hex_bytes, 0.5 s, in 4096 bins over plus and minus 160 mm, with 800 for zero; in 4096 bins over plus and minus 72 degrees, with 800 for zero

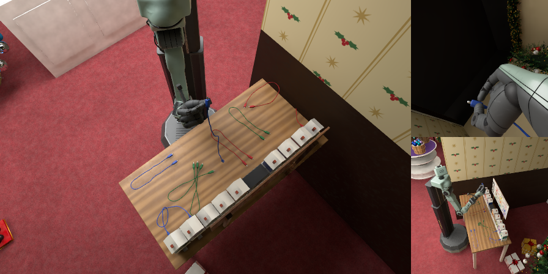R -25 748 423, 78 -62 -8, -47 -49 -73, 0, tips 22 41 129, 24 68 131, 8 54 76, -13 52 67. Base. Camera 1485, -4 92 38, 100 4 0

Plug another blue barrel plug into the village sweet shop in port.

75C9F34A47976CA727FFF80C80480780C7FE7F2800800800800800800800800800
